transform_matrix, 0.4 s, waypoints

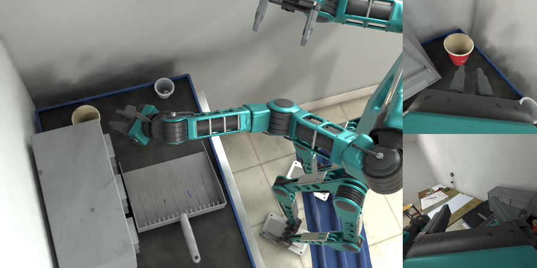R 395 125 475, -15 98 -9, 99 15 -6, 94. L 684 334 82, 78 1 -62, 1 -100 0, 26. Camera 360 765 1373, 8 -36 -93, -89 -45 10
right matrix: 0.047 0.987 -0.153 0.395 0.099 0.147 0.984 0.125 0.994 -0.061 -0.091 0.475; gripper: 0.094
left matrix: 0.622 0.008 0.783 0.684 0.005 -1.000 0.007 0.334 0.783 0.000 -0.622 0.082; gripper: 0.026

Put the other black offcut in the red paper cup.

left matrix: 0.622 -0.139 0.770 0.687 -0.089 -0.990 -0.106 0.323 0.778 -0.003 -0.629 0.041
